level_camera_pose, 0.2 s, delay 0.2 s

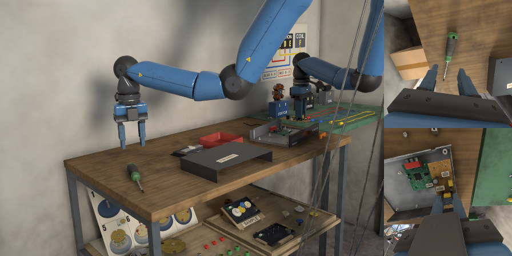R 452 343 1562, 0 100 0, 66 0 75, 25. L -193 306 1081, 0 100 0, 94 0 33, 48. Base. Camera 427, -1 24 97, 100 4 0
R613586641500600500566500575025 L452576520500600500594500533048 B500500500

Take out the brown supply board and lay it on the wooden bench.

R610584640500600500566500575000
